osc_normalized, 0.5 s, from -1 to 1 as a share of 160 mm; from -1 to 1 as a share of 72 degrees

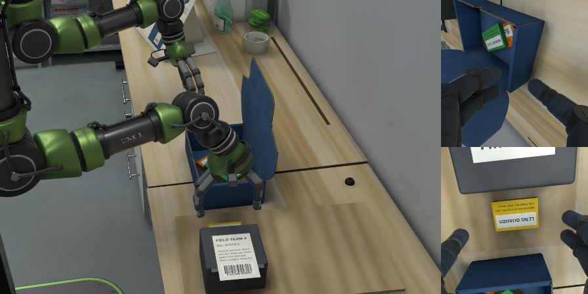R 460 -150 95, -1 -10 -99, -100 7 0, 103, tips 0 -61 145, 12 59 146, -12 59 147. L 460 240 132, 26 -68 -68, 0 71 -71, 30, tips 0 24 145, 12 -23 147, -12 -23 146. Base. Camera 224 -1031 922, 19 78 -60, 98 -21 3

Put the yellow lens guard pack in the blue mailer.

[0.003, -0.006, -0.117, 0.000, 0.000, 0.000, -0.65, 0.000, 0.000, 0.000, 0.000, 0.000, 0.000, 0.000, 0.000, 0.000, 0.000, 0.000, 0.000, 0.000, 0.000, 0.000, 0.52, 0.000, 0.000, 0.000, 0.000, 0.000, 0.000, 0.000, 0.000, 0.000, 0.000, 0.000, 0.000]
